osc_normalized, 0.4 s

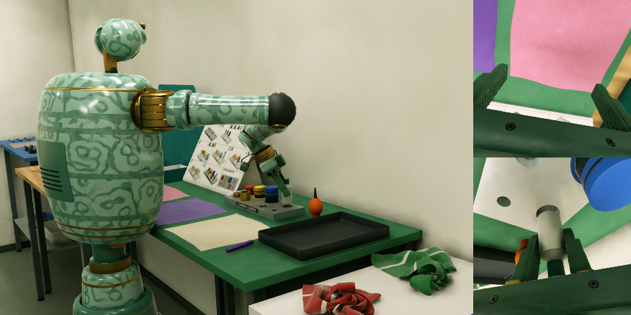R 459 -326 922, 28 -39 -88, 81 59 0, 30. L 351 232 1015, 1 0 -100, 22 97 0, 110. Base. Camera -801 -1448 1336, 67 72 -17, 72 -69 -5

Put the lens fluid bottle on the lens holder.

[0.001, 0.002, -0.033, 0.000, 0.000, 0.000, 0.55, 0.000, 0.000, 0.000, 0.000, 0.000, 0.000, -1.00, 0.000, 0.000, 0.000]
